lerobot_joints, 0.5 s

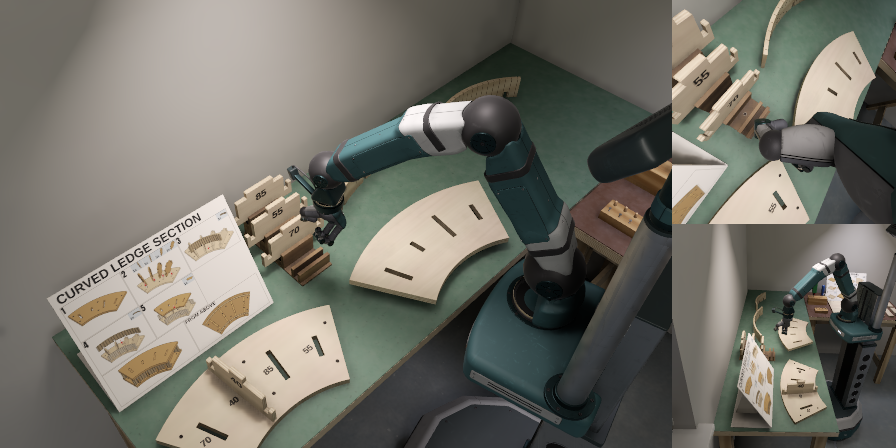R joints -11 24 107 49 122, 544 111 184, 22 56 -80, -30 -74 -60, 0, tips 56 48 69, 20 35 72, 6 36 72. Torso joints 697. Base. Camera -20 867 1322, 37 -55 -75, -84 -55 0
{"j1.pos": -10.6, "j2.pos": 24.5, "j3.pos": 106.7, "j4.pos": 49.0, "j5.pos": 122.3, "grip.pos": 0, "thumb_x.pos": 56.1, "thumb_y.pos": 48.3, "thumb_z.pos": 68.6, "index_x.pos": 19.7, "index_y.pos": 35.4, "index_z.pos": 72.0, "middle_x.pos": 5.8, "middle_y.pos": 35.7, "middle_z.pos": 72.3, "t1.pos": 697.0, "forward.pos": 0.0, "left.pos": 0.0, "turn_left.pos": 0.0}

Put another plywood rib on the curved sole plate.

{"j1.pos": -10.6, "j2.pos": 24.3, "j3.pos": 106.9, "j4.pos": 49.0, "j5.pos": 122.2, "grip.pos": 0, "thumb_x.pos": 56.3, "thumb_y.pos": 48.1, "thumb_z.pos": 67.9, "index_x.pos": 19.7, "index_y.pos": 35.3, "index_z.pos": 72.0, "middle_x.pos": 5.5, "middle_y.pos": 35.6, "middle_z.pos": 72.4, "t1.pos": 697.0, "forward.pos": 55.7, "left.pos": -1.1, "turn_left.pos": -2.5}
